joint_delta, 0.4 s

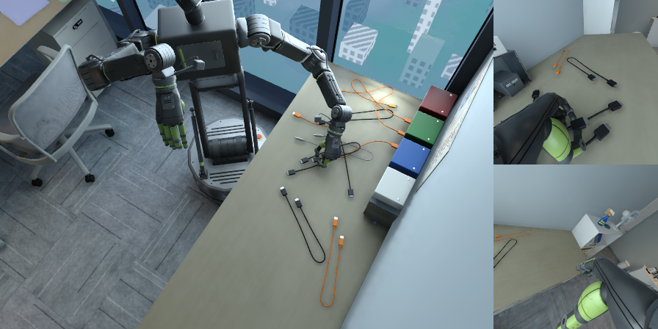R joints 123 19 -77 80 -96 101 -121, 501 -49 525, 0 0 -100, 100 0 0, 96, tips 15 -12 123, 21 106 124, 4 106 125, -13 107 122, -28 104 102. L joints -10 45 15 92 78 -59 -4, 420 408 26, 2 -49 -87, -100 -6 1, 7, tips 18 -31 107, 18 -61 108, 7 -45 62, -10 -42 57, -22 -42 51. Torso joints 474. Base. Camera 1150 161 1526, -45 -3 -89, 10 99 -8

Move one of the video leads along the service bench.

R500500500500500500500500 L512487482454529496421493t501481490i505519488m500500500r500500500l501501500 B500500500
